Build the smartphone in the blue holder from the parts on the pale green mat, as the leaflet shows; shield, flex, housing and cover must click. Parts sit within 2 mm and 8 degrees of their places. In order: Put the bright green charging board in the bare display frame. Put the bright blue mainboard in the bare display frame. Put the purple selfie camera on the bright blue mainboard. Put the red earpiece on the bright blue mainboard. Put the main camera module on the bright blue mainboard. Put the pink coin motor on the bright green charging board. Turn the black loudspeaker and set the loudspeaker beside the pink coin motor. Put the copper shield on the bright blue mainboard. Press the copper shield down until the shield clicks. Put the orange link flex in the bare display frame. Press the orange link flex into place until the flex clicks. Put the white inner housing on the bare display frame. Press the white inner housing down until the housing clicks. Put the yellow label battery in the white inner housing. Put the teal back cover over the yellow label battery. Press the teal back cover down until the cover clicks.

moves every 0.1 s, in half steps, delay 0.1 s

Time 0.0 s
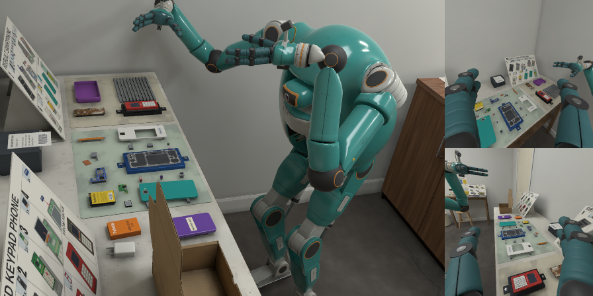C532 R460639647500506400401489499126t500425646i512574647m488574647e514687705 L522610546405508531531499595126t500575645i512426647m488426647e586678508

hold
B501501500
B504505499
B508510498
B513514497
B517519496
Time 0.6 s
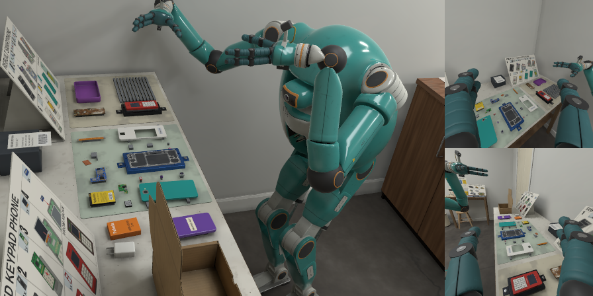C532 R460639645500506400401489499126t500425646i512574647m488574647e514687703 L522610544405508531531499595126t500575645i512426647m488426647e586678505

B520523495
B523526494
B526529494
B529532494
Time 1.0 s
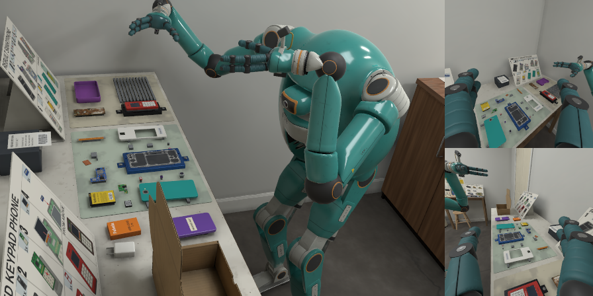C532 R459639634499506400401489501126t500425646i512574647m488574647e513687691 L519610532406508532533499595126t500575645i512426647m488426647e582677493

B531534493
B532535492
B533536492
B532536492
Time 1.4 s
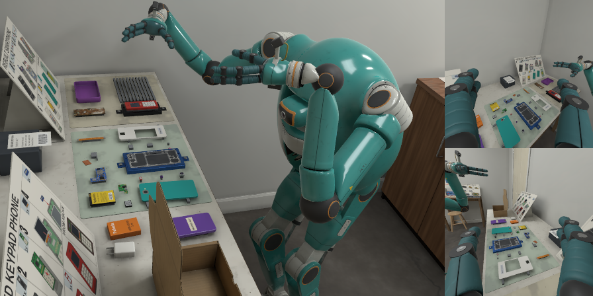C532 R456639618496506400401489503126t500425646i512574647m488574647e511687674 L514610515406508535535499594126t500575645i512426647m488426647e576677474

B532536492
B532536493
B530534493
B528532493
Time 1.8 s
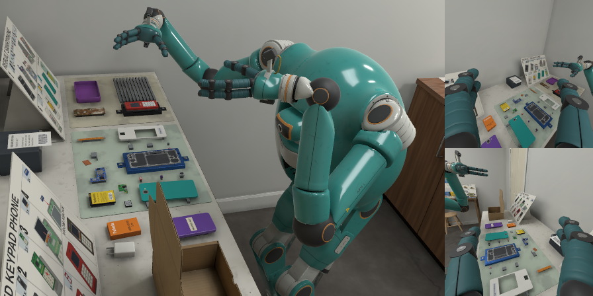C532 R452639600494506400401489505126t500425646i512574647m488574647e509687655 L508610496407508537537499593126t500575645i512426647m488426647e569677453

B526529494
B523526495
B520522495
B517518496
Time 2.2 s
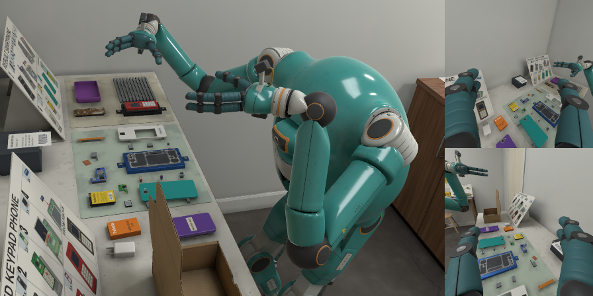C532 R449639586492506400401489507126t500425646i512574647m488574647e507687640 L503610480408508538539499592126t500575645i512426647m488426647e563677437

B513514497
B508510498
B504505499
hold
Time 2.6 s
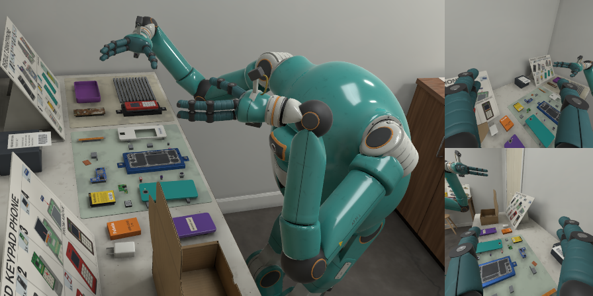C532 R447639578491506401401489508126t500425646i512574647m488574647e506687632 L500611473408508539539499592126t500575645i512426647m488426647e560678429

hold
hold
hold
hold
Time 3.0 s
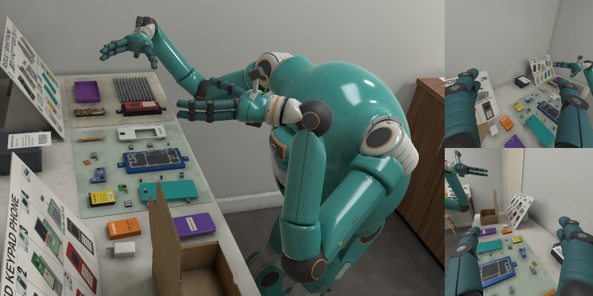C532 R447639579491506401401489508126t500425646i512574647m488574647e506687632 L500610473408508539540499592126t500575645i512426647m488426647e560678429

hold
hold
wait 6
Rt500501500i500499500m500499500
R501504494505502497500t500509500i500491500m500491500
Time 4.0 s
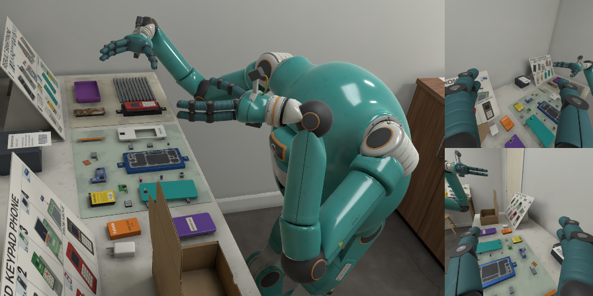C532 R447639578491506401401489508126t500425646i512574647m488574647e506687632 L500610473408508539539499592126t500575645i512426647m488426647e560678428

R502508486511506493500t500512500i500488500m500488500
R505514475522508487500t500511500i500489500m500489500
R507520463529512478500t500508499i500490499m500490499
R508530457534516474500t500506500i500490500m500490500
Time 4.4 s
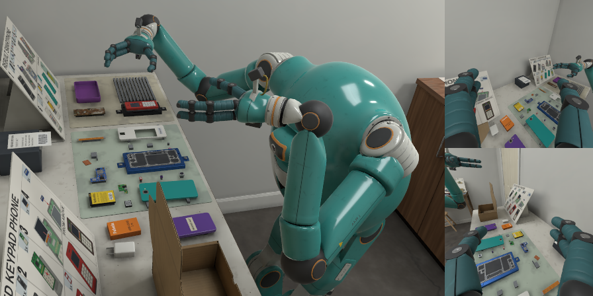C532 R448641574488519403401496512106t500438646i512561647m488561647e507686634 L500610473408508539539499592126t500575645i512426647m488426647e560678428

R508540453536518475500t500506500i500496500m500496500
R508548453535522477500t500506500i500496500m500496500
R510554453535526479500t500505501i500492500m500492500
R510560453533528480500t500498500i500498500m500498500
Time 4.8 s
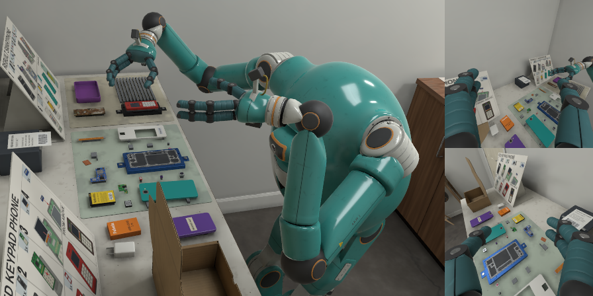C532 R450651564479547414404509528091t500445646i512553647m488553647e507678640 L500610473408508539539499592126t500575645i512426647m488426647e560678428

R508564453533528480500t500501500i500498500m500498500
R509568451533532482500t500501499i500502500m500502500e478462501
R509568451530534486500
R509564451530534488500
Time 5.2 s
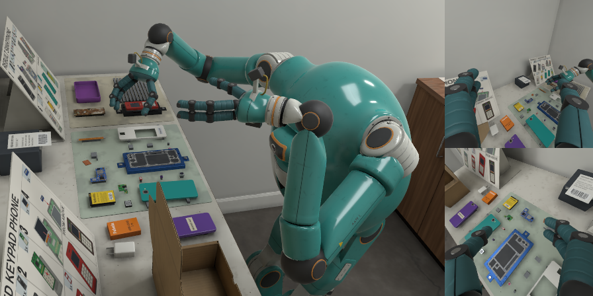C532 R451666554470570435415512552087t500446646i512551647m488551647e504670643 L500610473408508539539499592126t500575645i512426647m488426647e560677428

R509558451530536490500
R509550451527538492500
R508544453525538495500i500501500m500501500
R508536459522534499500
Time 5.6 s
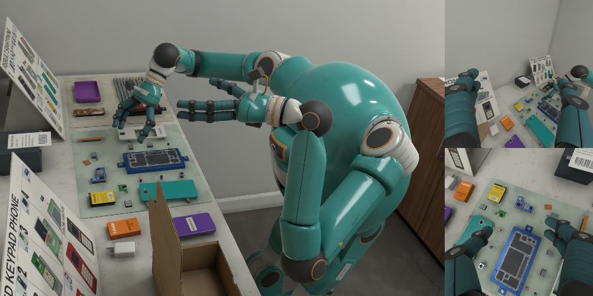C532 R453679543461583461433503574088t500447645i512551647m488551647e493662634 L500610473408508539539499592126t500575645i512426647m488426647e560677428

R506528469518526500500
R505518480510516499500
R503510490
R500504498502502500500
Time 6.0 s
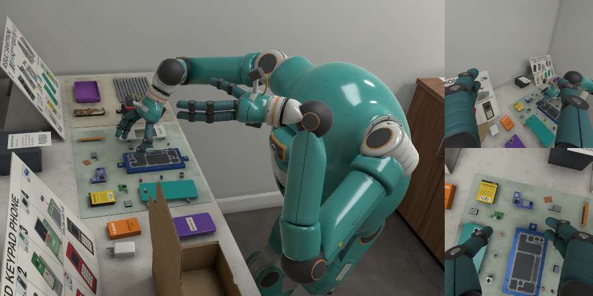C532 R454684538456587478447495585088t500447645i512552647m488552647e484663620 L500610472408508539539499592126t500575645i512426647m488426647e560677428

hold
hold
hold
hold
R499488496501502496500t500509500i500492500m500492500
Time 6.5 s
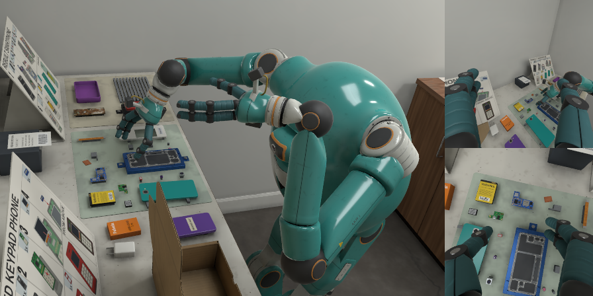C532 R454685538455587479447494585088t500447645i512552647m488552647e484663619 L500610472408508539539499592126t500575645i512426647m488426647e560678428

R497476492501502492500t500513494i500489495m500489495
R496480483502506488500i500489493m500489493e481478473
R495494477504510482500t500506494i500487485m500487485e478470469
R494508473505510478500t500506493i500488488m500488488e479472465
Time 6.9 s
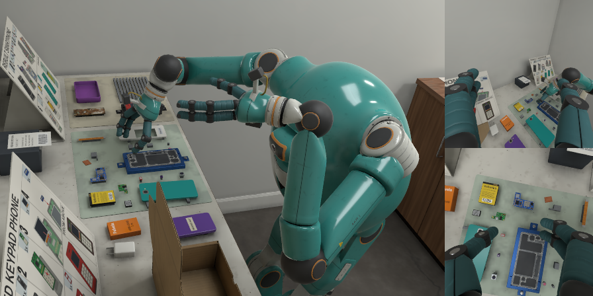C532 R454681536460589480449496586066t500459641i512541643m488541643e482661615 L500610473408508539539499592126t500575645i512426647m488426647e560678428

R492520471505510476500t500511490i500489492m500489492e483480463
R492532471505512476500i500490497m500490497e485496460
R492536473505512478500i500494499m500494499
R494542473505512480500t500503498i500496499m500496499
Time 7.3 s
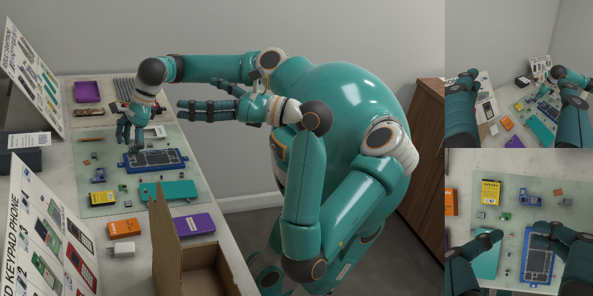C532 R452685530474596487456501590041t500469631i512527631m488527631e478657606 L500610473408508539539499592126t500575645i512426647m488426647e560677428

R492540471504512482500t500504500i500498500m500498500
R492544471506512483500t500498502i500497499m500497499
R492544473506512485500t500505498i500494498m500494498
R493546477506510483500t500502499i500499500m500499500
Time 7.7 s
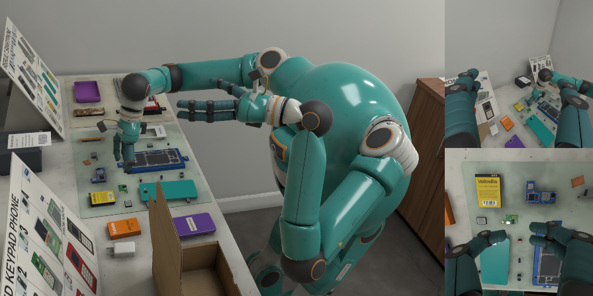C532 R451695524488599493465503594033t500473630i512523630m488523630e476661596 L500610473408508539539499592126t500575645i512426647m488426647e560677428

R494546481506508483500t500507497i500497499m500497499
R498540488506504489500t500501501i500503501m500503501
R499530494503502494500
R500516498t500499501
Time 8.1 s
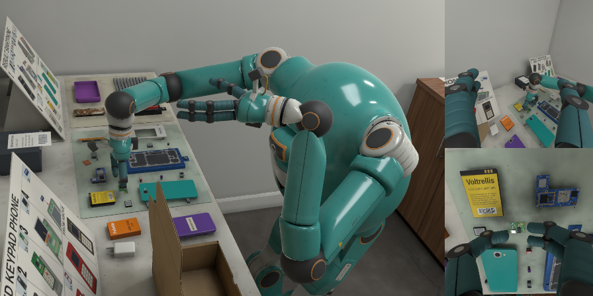C532 R450705520500600498471502596026t500477628i512520630m488520630e477664588 L500610472408508539539499592126t500575645i512426647m488426647e560677428

R500506500
hold
hold
hold
R500510500
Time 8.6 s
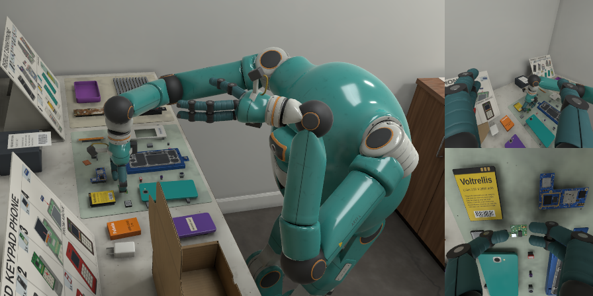C532 R450707519501600499471502596029t500476629i512522630m488522630e477665588 L500610473408508539539499592126t500575645i512426647m488426647e560678428

R500518500502502500500
R500520498
R500514498
hold
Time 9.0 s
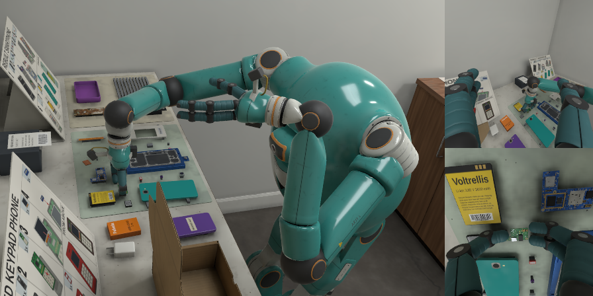C532 R450710519501600499472501596029t500476629i512523630m488522630e477666587 L500610472408508539539499592126t500575645i512426647m488426647e560678428

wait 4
Rt500506500i500496500m500496500
R498504502
Ri500496500m500495500
R500502500t500498500i500496500m500500501
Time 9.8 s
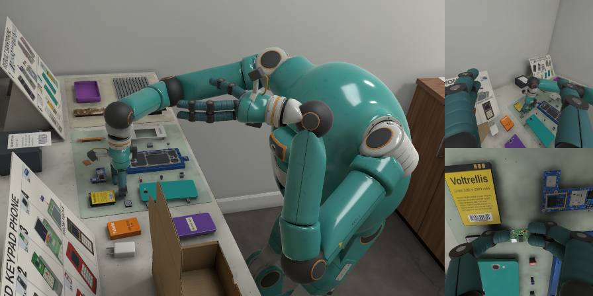C532 R450710519500600499472501596023t500480629i512520630m488520630e477667587 L500610473408508539539499592126t500575645i512426647m488426647e560678428

Rt500500499i500501500m500499500
R500504500t500502498i500500499m500498499
Rt500502499
Rt500503500i500499500m500497500
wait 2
R500486502t500502499i500499500m500496499
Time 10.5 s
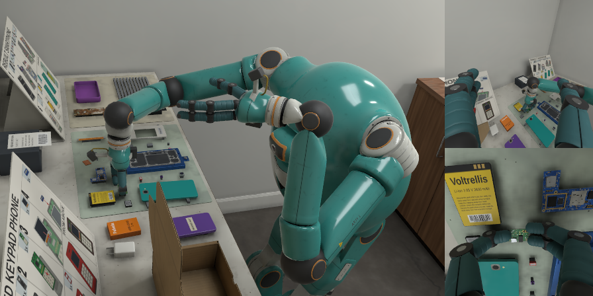C532 R450710519500600499472501596022t500480629i512518630m488520630e477667587 L500610473408508539539499592126t500575645i512426647m488426647e560678428

R500472502
R501466504497500504500
R507472509495500509500
R521480527487498522500
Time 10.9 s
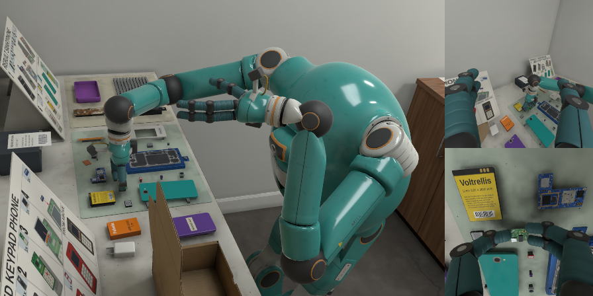C532 R450706520499600499472501596021t500480629i512517630m488520631e477665588 L500610472408508539539499592126t500575645i512426647m488426647e560677428

R536484547479498536500
R552486566476498541500
R561488575478498543500
R564488579493496519500
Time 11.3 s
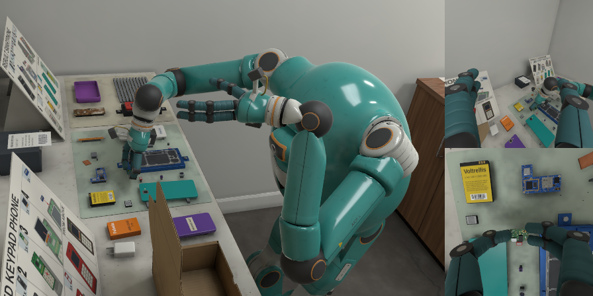C532 R457702529476596485470507595021t500480629i512517630m488520631e481667608 L500610473408508540540499592126t500575645i512426647m488426647e560678428

R564488581512496485500e521464567
R560492581523496463500
R557498582527494451500
R552508576522496457500
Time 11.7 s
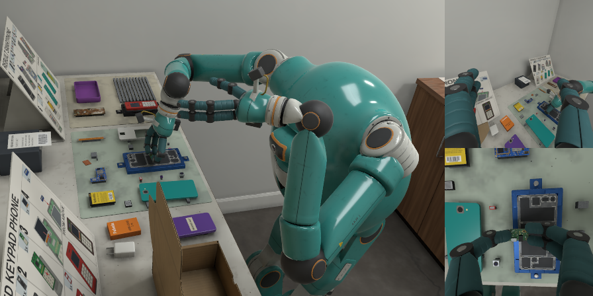C532 R470699547478597488468504595021t500480629i512517630m488520631e487661626 L500610472408508539540499592126t500575645i512426647m488426647e560677428

R544516562512496471500
R531520541506498485500
R515520520
R505514507
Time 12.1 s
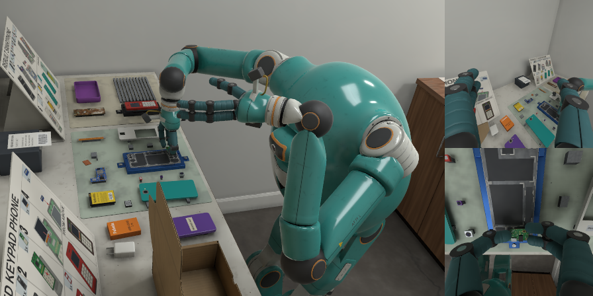C532 R480702561500600498466501594021t500480629i512517630m488520631e492658634 L500610473408508540540499592126t500575645i512426647m488426647e560678428

hold
hold
hold
hold
R500504500
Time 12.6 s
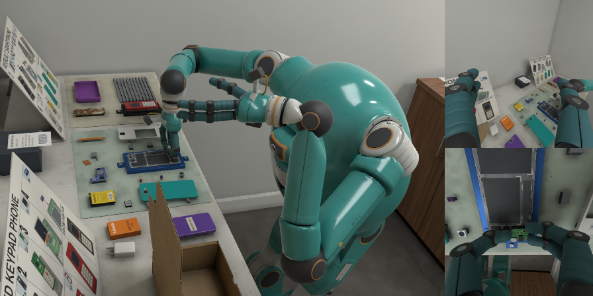C532 R481704562500600499466501594021t500480629i512517630m488520631e492658635 L500610473408508539539499592126t500575645i512426647m488426647e560678428

R498508500500502500500
R498508500
R500506500500502500500
hold
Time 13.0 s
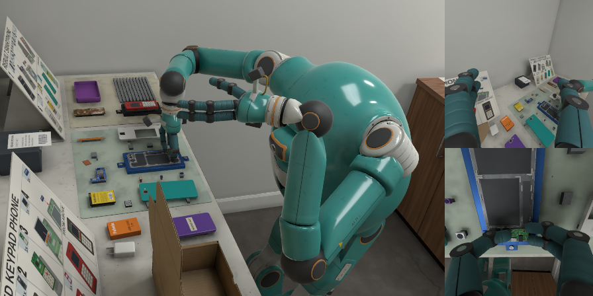C532 R480705561500600499467501594021t500480629i512517630m488520631e492659635 L500610473408508539539499592126t500575645i512426647m488426647e560678428

R500502500
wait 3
R500500502
hold
hold
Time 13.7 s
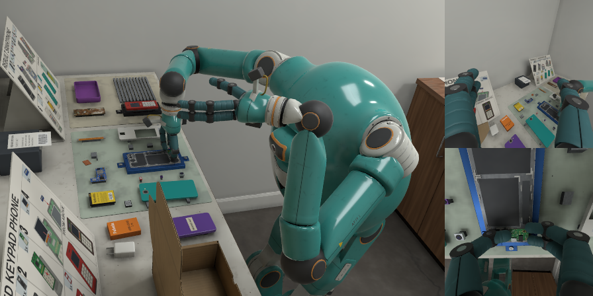C532 R480706562500600499468501595021t500480629i512517630m488520631e493659635 L500610473408508539539499592126t500575645i512426647m488426647e560678428

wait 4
Rm500498499
Rt500499500m500499500
Rt500498500i500502500m500502500
Rt500497500i500503500m500503500
Rt500497500i500504500
Ri500504501
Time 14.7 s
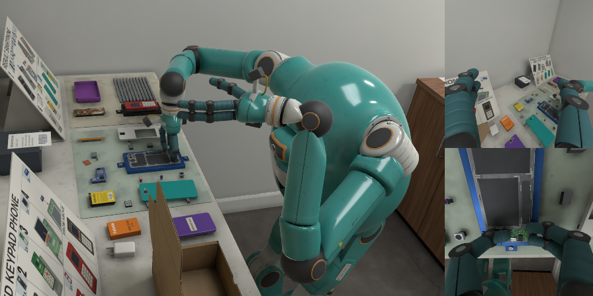C532 R480706562500600499468501595024t500478629i512518630m488521631e493659635 L500610473408508539539499592126t500575645i512426647m488426647e560678428

hold
hold
R500496500
R500488500
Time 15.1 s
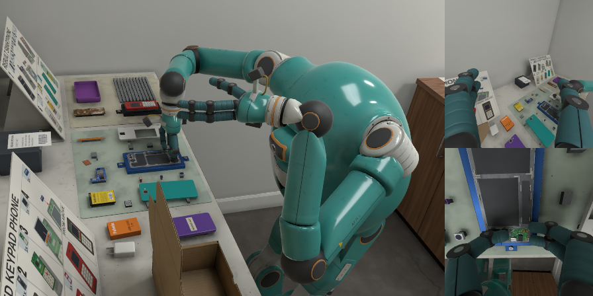C532 R480706562500600499468501595029t500477629i512522630m488523631e493659635 L500610473408508539539499592126t500575645i512426647m488426647e560678428

R500484500
R500484500
R500490500
hold
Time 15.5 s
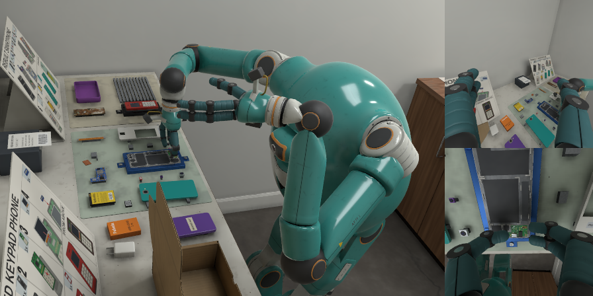C532 R480703562500600499468501595029t500477629i512522630m488523631e492657635 L500610473408508539539499592126t500575645i512426647m488426647e560678428

R500498502
hold
R500500500
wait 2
R500482500t500501500i500499500m500499500
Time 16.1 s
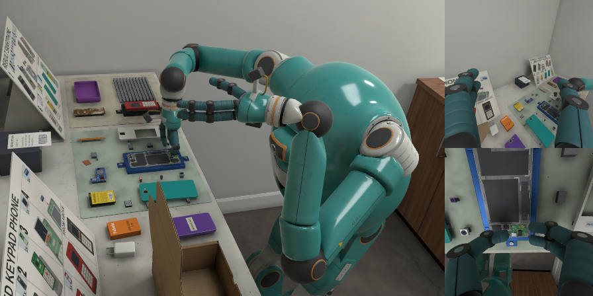C532 R480702562500600499468501595029t500477629i512522630m488523631e492657635 L500610473408508539539499592126t500575645i512426647m488426647e560678428

R500462500e492464501
R500442500e490444501
R500430500m500499500e492438501
R498436502e496440501
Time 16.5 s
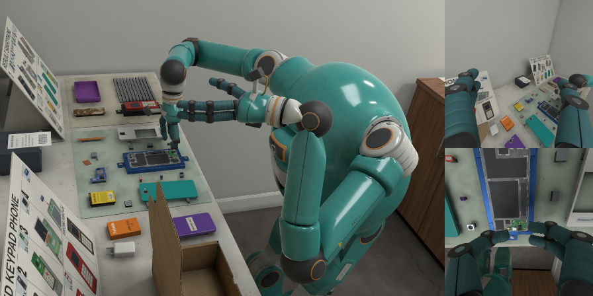C532 R480695562500600499468501595027t500477629i512521630m488522631e491650635 L500610473408508539539499592126t500575645i512426647m488426647e560678428

R500454502e498452500
R500476500e500472502
hold
hold
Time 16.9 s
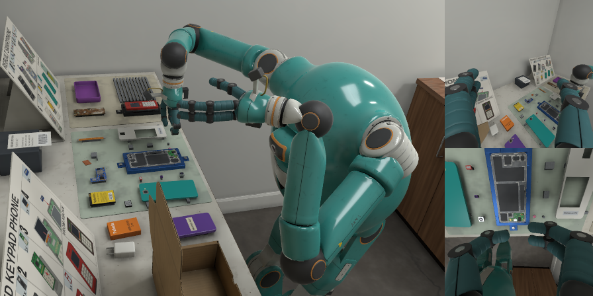C532 R480684562500600499468501595027t500477629i512521630m488521631e490640635 L500610473408508539539499592126t500575645i512426647m488426647e560678428

hold
hold
R498500498498498500500
R493500493496496501500
R487502488494494503500
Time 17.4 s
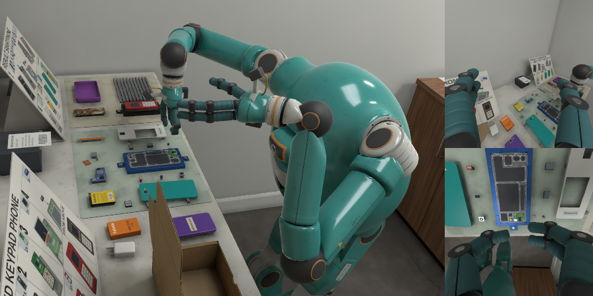C532 R480684562500600498467502594027t500477629i512521630m488521631e490640635 L500610473408508539539499592126t500575645i512426647m488426647e560678428

R484504482491492505500e499500496
R479504477489488507500e500496500
R473502472486484510500e501494504
R468500469482482512500
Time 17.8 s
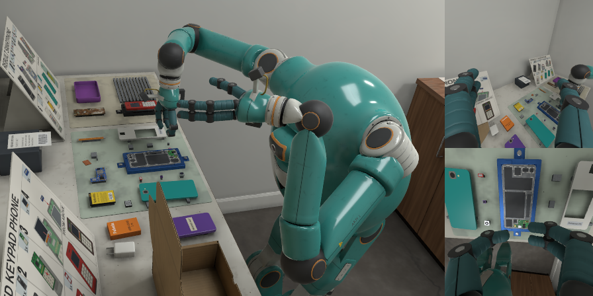C532 R477685558497600492461506592027t500477629i512521630m488521631e490640635 L500610473408508539539499592126t500575645i512426647m488426647e560677428

R462498467482480516500
R457498462481476520500e501500504
R451496459479472523500e503494505
R445490458478470527500e503496505
